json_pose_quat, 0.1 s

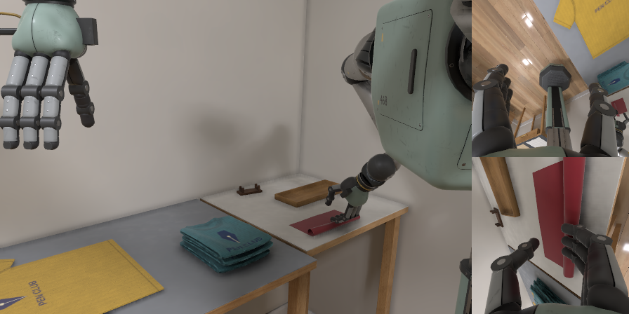R 90 -567 57, 41 -51 -75, -48 58 -66, 36, tips 0 -28 145, 23 26 147, 0 26 147, -23 26 147. L 604 125 439, 0 0 -100, 0 -100 0, 126, tips 0 76 145, 23 -74 147, 0 -74 147, -23 -74 147. Base. Camera 354 606 521, 5 -97 -24, -100 -5 0
{"right": {"position": [0.090, -0.567, 0.057], "rotation": [0.115, -0.315, 0.882, -0.331], "gripper": 0.036, "thumb": [0.000, -0.028, 0.145], "index": [0.023, 0.026, 0.147], "middle": [0.000, 0.026, 0.147], "ring": [-0.023, 0.026, 0.147]}, "left": {"position": [0.604, 0.125, 0.439], "rotation": [0.001, -1.000, 0.000, 0.001], "gripper": 0.126, "thumb": [0.000, 0.076, 0.145], "index": [0.023, -0.074, 0.147], "middle": [0.000, -0.074, 0.147], "ring": [-0.023, -0.074, 0.147]}, "base": [0.000, 0.000, 0.000]}

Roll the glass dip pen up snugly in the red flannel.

{"right": {"position": [0.090, -0.567, 0.055], "gripper": 0.035, "thumb": [0.000, -0.028, 0.144], "index": [0.023, 0.025, 0.147], "middle": [0.000, 0.025, 0.147], "ring": [-0.023, 0.025, 0.147]}, "left": {"position": [0.604, 0.125, 0.440]}}
